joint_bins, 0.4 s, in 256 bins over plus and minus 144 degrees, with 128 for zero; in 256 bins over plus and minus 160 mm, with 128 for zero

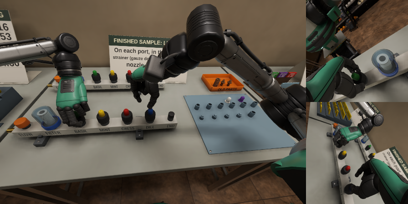R joints 71 54 -42 137 73 -90 38, 393 -97 167, 0 0 -100, 82 57 0, 13, tips 15 27 125, 15 67 125, 7 43 74, -10 40 66, -22 39 60. L joints 107 25 -101 75 125 -111 -134, 465 115 82, 0 -1 -100, 99 -11 0, 29, tips 18 -25 124, 23 -70 125, 5 -67 125, -10 -43 56, -22 -42 51. Torso joints 221. Base. Head -19 36. Camera 149 -29 408, 67 -26 -69, -32 -95 5

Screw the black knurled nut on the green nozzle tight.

128 128 128 128 128 128 128 34 128 128 128 128 128 128 128 128 128 128 128 128 128 128 128 131 126 123 129 127 127 118 37 128 126 126 128 129 127 128 130 127 128 128 128 128 128 128 128 128 128 128 128 128
